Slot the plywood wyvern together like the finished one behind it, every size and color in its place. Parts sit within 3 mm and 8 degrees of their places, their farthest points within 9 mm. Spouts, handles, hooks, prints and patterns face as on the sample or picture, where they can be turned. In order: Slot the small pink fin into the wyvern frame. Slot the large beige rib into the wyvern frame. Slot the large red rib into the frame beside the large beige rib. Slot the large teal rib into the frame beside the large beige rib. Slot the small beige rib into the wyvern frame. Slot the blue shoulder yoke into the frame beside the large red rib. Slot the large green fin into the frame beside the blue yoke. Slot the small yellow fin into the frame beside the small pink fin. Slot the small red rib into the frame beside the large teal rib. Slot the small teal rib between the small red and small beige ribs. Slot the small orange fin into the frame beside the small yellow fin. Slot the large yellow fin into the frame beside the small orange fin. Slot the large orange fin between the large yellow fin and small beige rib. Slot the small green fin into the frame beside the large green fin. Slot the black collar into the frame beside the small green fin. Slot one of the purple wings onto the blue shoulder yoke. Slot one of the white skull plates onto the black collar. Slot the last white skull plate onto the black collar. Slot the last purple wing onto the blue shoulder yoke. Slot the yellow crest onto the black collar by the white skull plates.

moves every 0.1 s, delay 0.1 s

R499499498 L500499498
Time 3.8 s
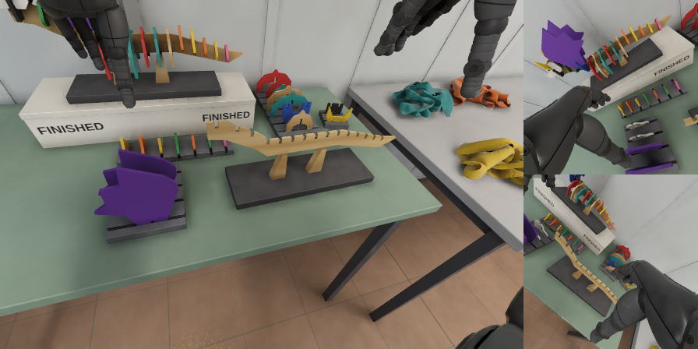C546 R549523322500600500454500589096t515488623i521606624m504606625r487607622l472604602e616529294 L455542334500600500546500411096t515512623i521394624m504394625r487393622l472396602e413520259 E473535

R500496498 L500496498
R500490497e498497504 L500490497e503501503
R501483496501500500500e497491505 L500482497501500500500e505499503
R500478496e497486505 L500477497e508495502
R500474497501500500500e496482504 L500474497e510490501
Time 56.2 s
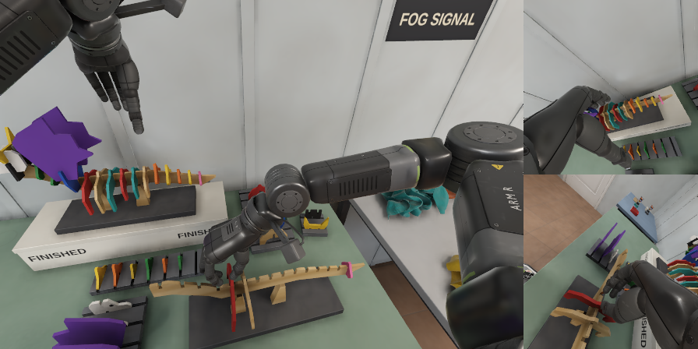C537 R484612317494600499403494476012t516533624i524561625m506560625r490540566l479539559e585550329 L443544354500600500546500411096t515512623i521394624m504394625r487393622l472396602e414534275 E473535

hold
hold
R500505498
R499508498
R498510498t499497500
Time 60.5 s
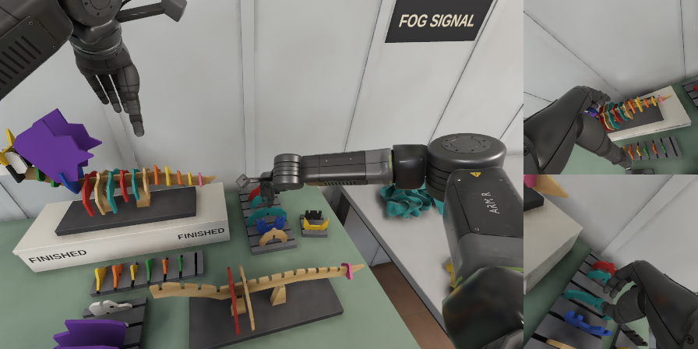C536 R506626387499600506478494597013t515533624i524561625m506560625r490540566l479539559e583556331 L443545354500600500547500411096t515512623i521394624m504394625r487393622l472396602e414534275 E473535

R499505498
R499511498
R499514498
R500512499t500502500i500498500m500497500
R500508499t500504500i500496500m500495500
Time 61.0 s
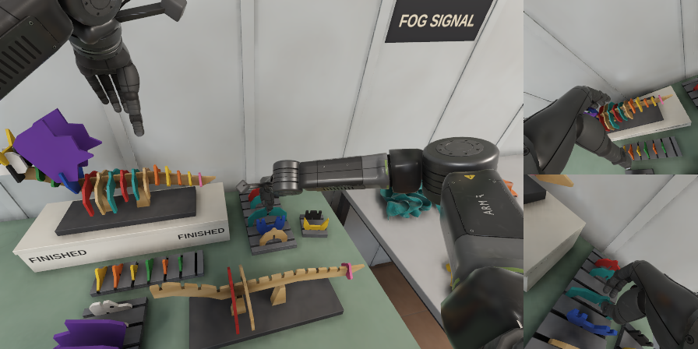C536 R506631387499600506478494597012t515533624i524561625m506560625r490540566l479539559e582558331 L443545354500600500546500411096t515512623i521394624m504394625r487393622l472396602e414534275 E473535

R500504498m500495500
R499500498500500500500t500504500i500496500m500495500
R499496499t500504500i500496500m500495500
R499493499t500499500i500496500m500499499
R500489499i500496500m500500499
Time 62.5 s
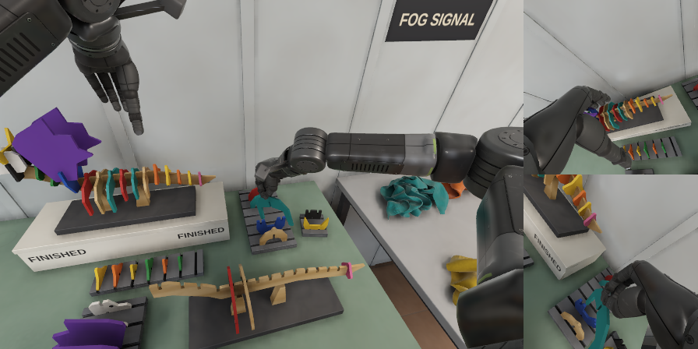C537 R505607371497600505436494577000t522545622i524554625m506546622r491540560l479539554e595549323 L443544354500600500546500411096t515512623i521394624m504394625r487393622l472396602e414534275 E473535

R496486467499481500500t496516492i497489495m499495497r500501497l500501498
R497486466499481500500t496518492m499494497e512496490
R497487467500482500500i497488495l500501499
R496487467500481500500r499501499l500501499
R496488467499481500500i498487495
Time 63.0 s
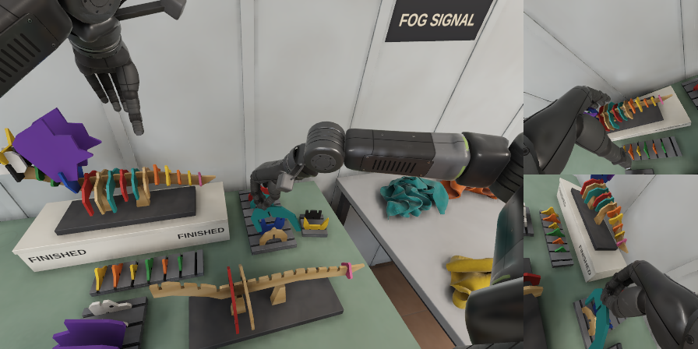C537 R503600354495600503414494551000t523545622i524555625m507545622r490541557l479541552e601549319 L443544354500600500546500411096t515512623i521394624m504394625r487393622l472396602e414534275 E473535

R496487467499481500500t495518491r499501499l500501499
R496487467500481500500r500502499
R496488467500482500500m498495497
R496490466499482500500
R496492465499481500500
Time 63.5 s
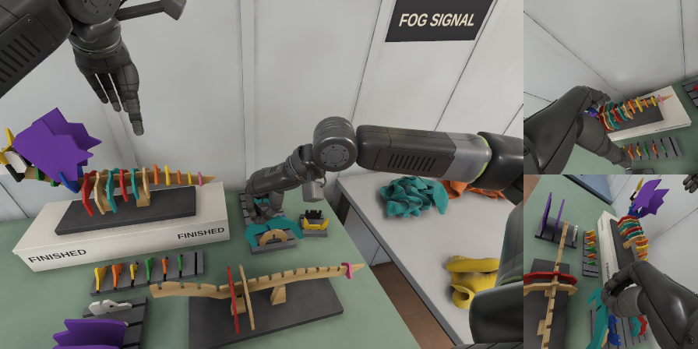C537 R501594337494600501402494519000t522547622i525555626m505543621r490543556l478542551e603548317 L443544354500600500546500411096t515512623i521394624m504394625r487393622l472396602e414534275 E473535

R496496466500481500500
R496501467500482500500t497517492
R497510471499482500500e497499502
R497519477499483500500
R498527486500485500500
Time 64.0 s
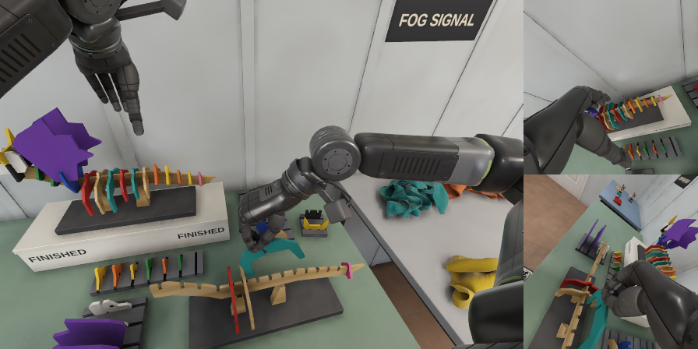C536 R500598322494600499401494486000t521547622i525555626m504543621r490543556l478542551e602549318 L443544354500600500546500411096t515512623i521394624m504394625r487393622l472396602e414534275 E473535

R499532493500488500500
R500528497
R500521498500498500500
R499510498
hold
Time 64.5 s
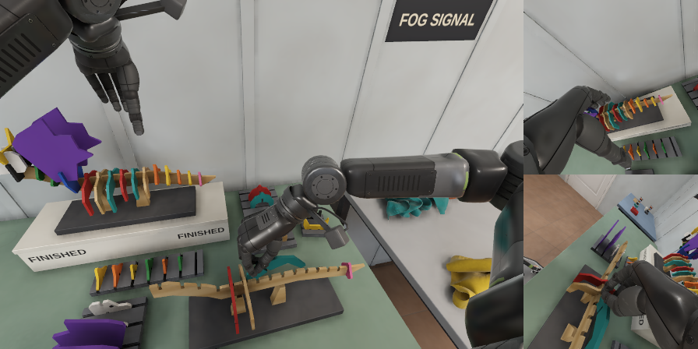C537 R499610320494600499403494475000t522549621i525556626m505541619r490543556l478542551e601553320 L443544354500600500546500411096t515512623i521394624m504394625r487393622l472396602e414534275 E473535

R500501498
hold
hold
R502499499
R503497500
R503495500
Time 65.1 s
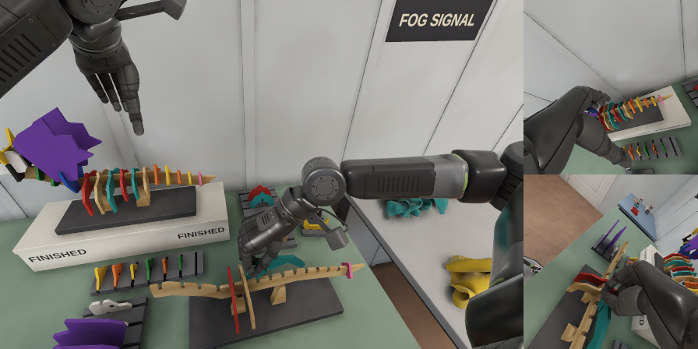C537 R500610321494600499403494475000t522549621i525557626m505541620r490543556l478542551e601553319 L443544354500600500546500411096t515512623i521394624m504394625r487393622l472396602e414534275 E473535

R503492500
R503488500
R503485500
R502480501
R501475501
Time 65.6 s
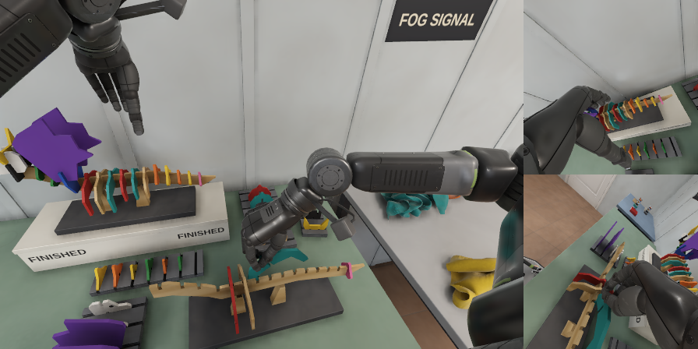C537 R502604322494600499403494476000t522549621i525556626m505541620r490543556l478542551e603552318 L443544354500600500546500411096t515512623i521394624m504394625r487393622l472396602e414534275 E473535

R500471501
R500471500
R500472500e499490499
R500475499
R500482499
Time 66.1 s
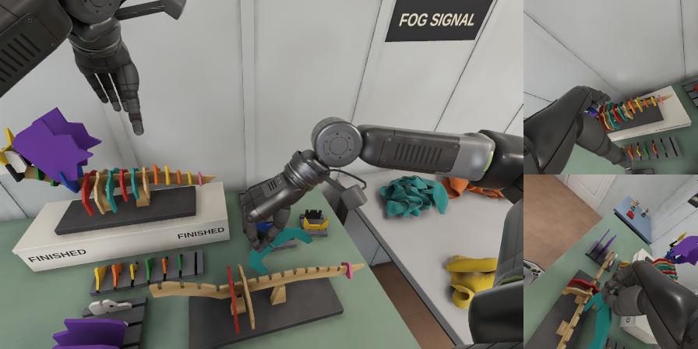C537 R502589322494600499403494476000t522549621i525556626m505541620r490543556l478542551e603547317 L443544354500600500546500411096t515512623i521394624m504394625r487393622l472396602e414534275 E473535

R499488499
hold
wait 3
R500499498
hold
hold
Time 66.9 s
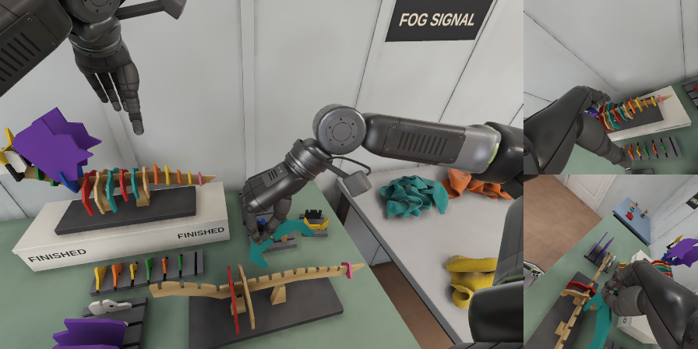C537 R502587322494600498403494476000t522549621i525556626m505541620r490543556l478542551e603547317 L443544354500600500546500411096t515512623i521394624m504394625r487393622l472396602e414534275 E473535

hold
B500500497
B499500487
B497501472
B495501458
R501499497 B494501447
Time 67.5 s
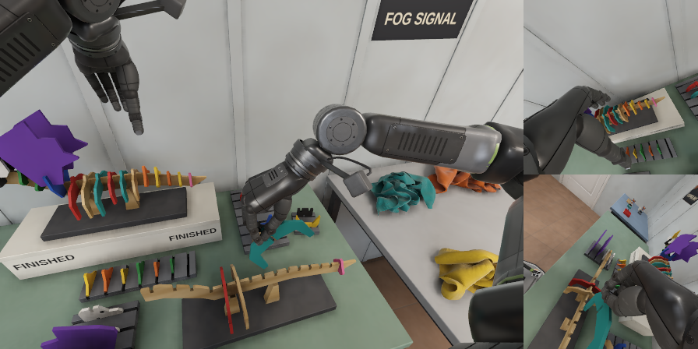C537 R502587322494600498403494476000t522549621i525556626m505541620r490543556l478542551e603547316 L443544354500600500546500411096t515512623i521394624m504394625r487393622l472396602e415534274 E473535

B493502438
B492502431
B492502429
B492502429
B492503432
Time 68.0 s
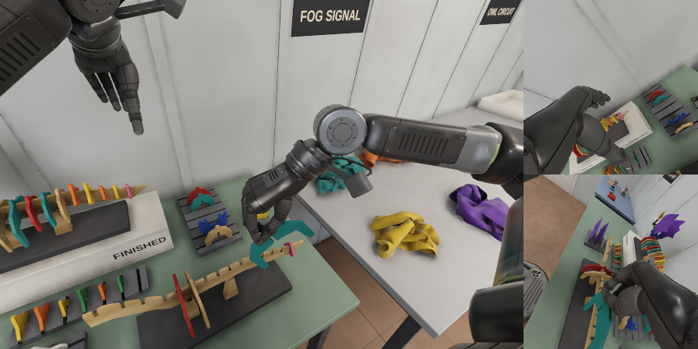C537 R502587322494600498403494476000t522549621i525556626m505541620r490543556l478542551e603547317 L443544354500600500546500411096t515512623i521394624m504394625r487393622l472396602e414534275 E473535

B493502438
B495501448
B496501460
B497501472
B498501486
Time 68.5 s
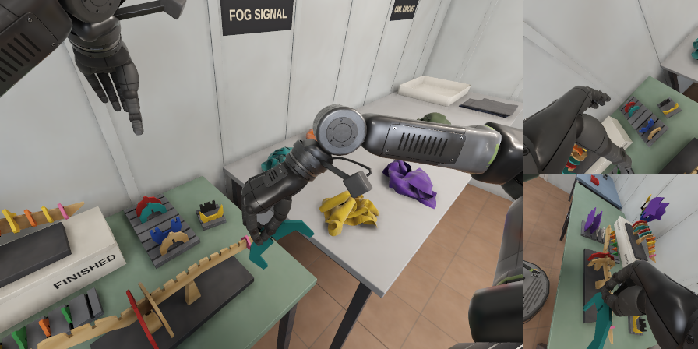C537 R502587322494600498403494476000t522549621i525556626m505541620r490543556l478542551e602547317 L443544354500600500546500411096t515512623i521394624m504394625r487393622l472396602e414534275 E473535

hold
hold
hold
hold
hold
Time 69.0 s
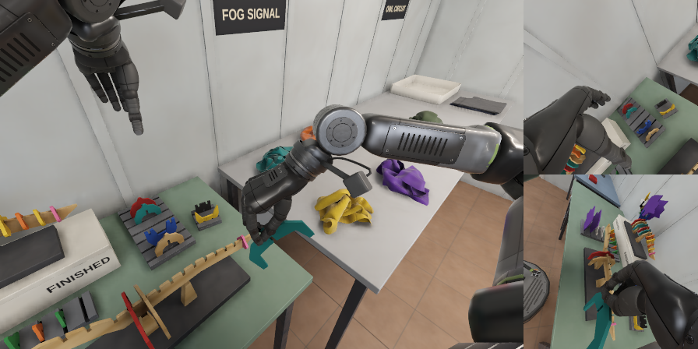C537 R502587322494600498403494476000t522549621i525556626m505541620r490543556l478542551e603547317 L443544354500600500546500411096t515512623i521394624m504394625r487393622l472396602e414534275 E473535

hold
hold
hold
E504501
E523506
E554515
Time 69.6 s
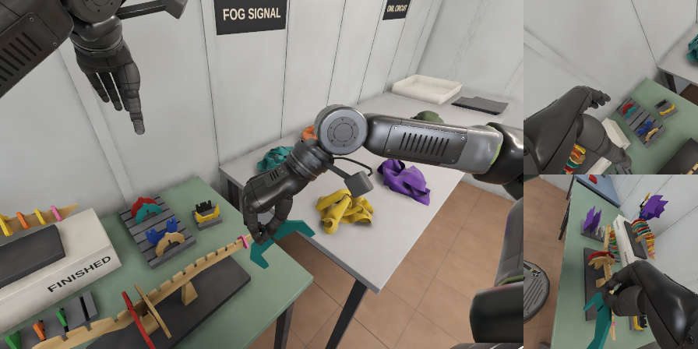C537 R505587322494600498403494478000t522549621i525556626m505541620r490543556l478542551e605547314 L446544355500600500544500410096t515512623i521394624m504394625r487393622l472396602e415534277 E474535

E587525
E610531
E616533
Rt496514492 E605530
Rt496513492i496486494 E577522
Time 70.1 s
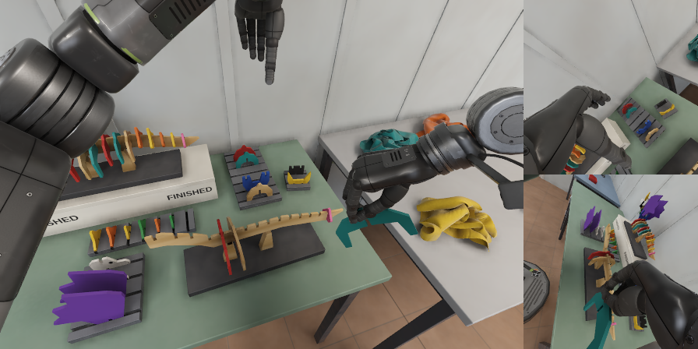C546 R552583309494600502405494531000t521549621i525556626m505541620r490543556l478542551e635543251 L519541367500600500492500400096t515512623i521394624m504394625r487393622l472396602e452530315 E505544

Ri496486495
Ri496487495
Rt496512492
Ri496488495
hold
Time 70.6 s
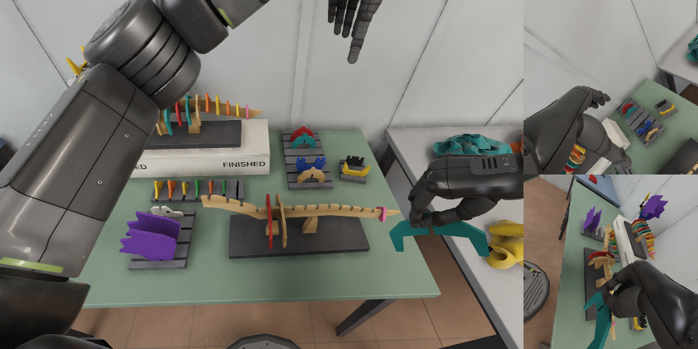C548 R564583301495600502411494545000t521548620i525556626m505541620r490543556l478542551e636543231 L539540363500600500477500403096t515512623i521394624m504394625r487393622l472396602e466530322 E514546

Rt496511493i497489496
hold
R498497501501501500500i498488496
R496493506503504501500t496512494
R493492513505509502500t496513494i497487495
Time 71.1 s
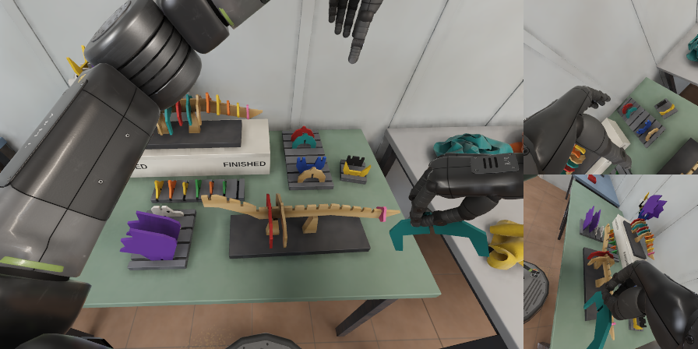C548 R563582302494600504412493547000t521548619i525555626m505540620r490543556l478542551e636542231 L540540363500600500477500403096t515512623i521394624m504394625r487393622l472396602e466530322 E514546

R489497523507513503500
R485503529508515504500t496514494
R483508532509516504500
R481509531510517504500
R479510528510517504500t497514494i497486495
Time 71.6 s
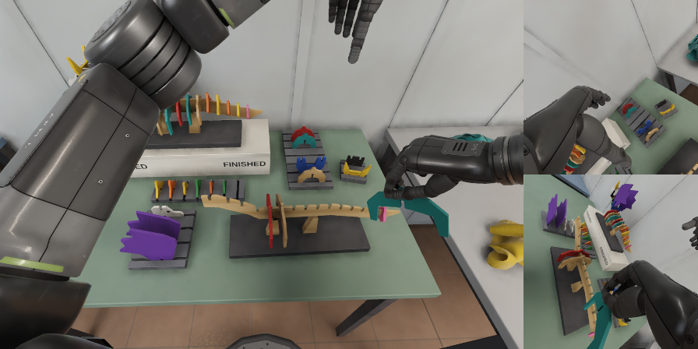C548 R556584317491598520428479567000t521549620i524556626m505541620r490543556l478542551e635541239 L540540363500600500477500403096t515512623i521394624m504394625r487393622l472396602e466530322 E514546

R476510524510516504500i497486494
R472511521510516504500t497515494i496485494
R468510518510516504500
R466510515510517504500
R464510511511517504500e477525548
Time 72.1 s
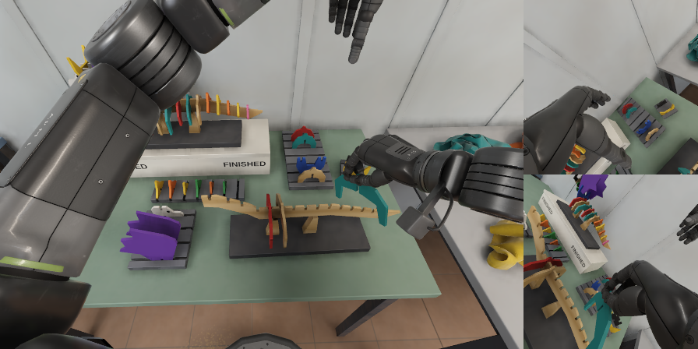C548 R542590329493592538451463579000t521550621i524557627m505542620r490543556l478542551e629547257 L540540363500600500477500403096t515512623i521394624m504394625r487393622l472396602e466529322 E514546

R462510506511517505500e471526550
R462510503510516505500
R463513501510516504500
R465517499510517504500
R470522498510517504500
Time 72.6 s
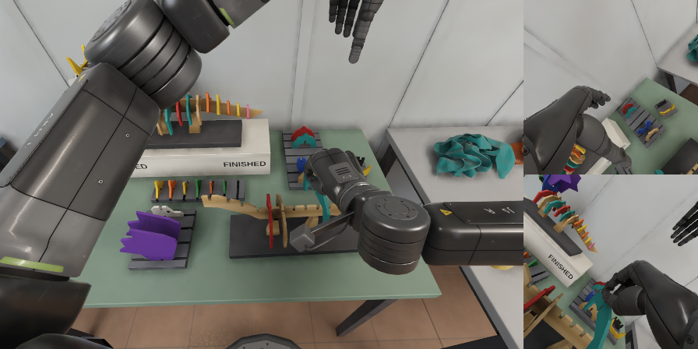C548 R524596331499584555479446582000t521550621i524557627m505542620r490543556l478542551e608564282 L540540363500600500477500403096t515512623i521394624m504394625r487393622l472396602e466529322 E514546

R477524497508515503500e455534525
R487522498506510502500
R495515499504506501500
hold
R500501499
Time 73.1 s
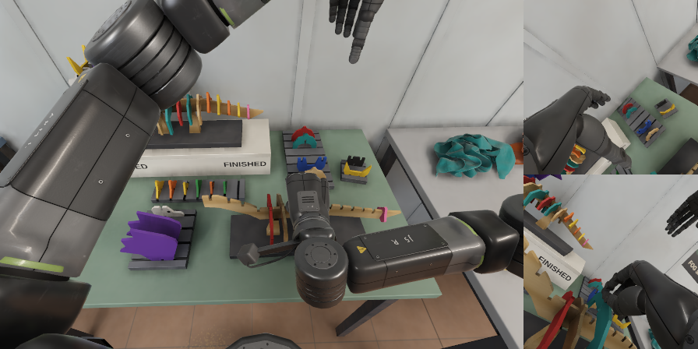C548 R517606331506578562495438578000t521550621i524557627m505542620r490543556l478542551e594576289 L540540363500600500477500403096t515512623i521394624m504394625r487393622l472396602e467529322 E514546

R500499499
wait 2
R500501498501498500500
R500504496502496500500
R500506496
R500505498
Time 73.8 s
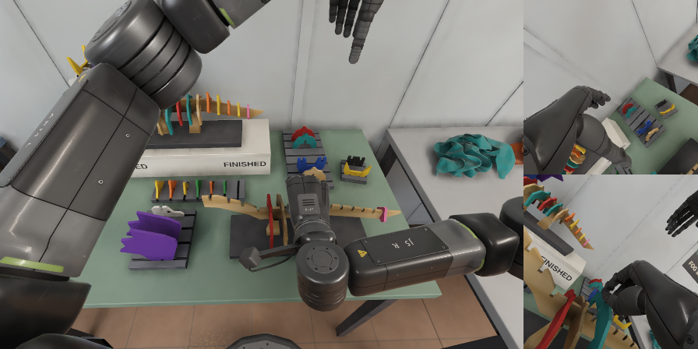C548 R518607330504577564492437577000t521550621i524557627m505542620r490543556l478542551e596577288 L540540363500600500477500403096t515512623i521394624m504394625r487393622l472396602e467529322 E514546

R499504500
R499504499
R499504499
R500505499
R500506499
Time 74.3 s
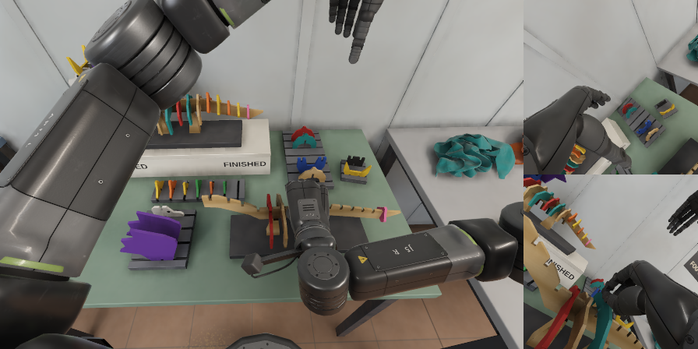C548 R518610330503577564492436577000t521550621i524557627m504542621r490543556l478542551e596578287 L540540363500600500477500403096t515512623i521394624m504394625r487393622l472396602e467529322 E514546

R500507499t497513493
R500507499
R500506500
R500507500e499500500
R500507500
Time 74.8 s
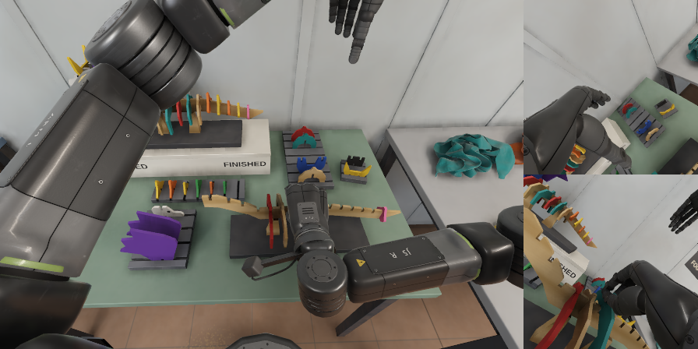C548 R518612330503577564492436577000t521551621i524558627m504542621r490543556l478542551e596579287 L540540363500600500477500403096t515512623i521394624m504394625r487393622l472396602e467529322 E514546

hold
hold
hold
R500501499
R500499499t496505497i497489495m501501500r500499502l500500501
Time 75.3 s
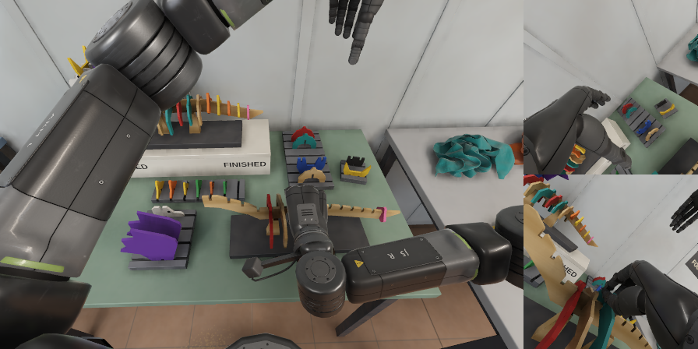C548 R517613330503577564492437577000t521551621i524558627m504542621r490543556l478542551e596579287 L540540363500600500477500403096t515512623i521394624m504394625r487393622l472396602e467530322 E514546

R500497500500501501500t495490502i499501499m501513504r500497504l501498505
R499496500500503503500t494478503i501511500m502523504r500498508
R498495499501506505500t493475504i500510500m501524505r500499505l501498507
R497496499501508506500t491475503i500507499m501522503r500500503
R497497499501510508500t493483501i499502499m501510501r500500502
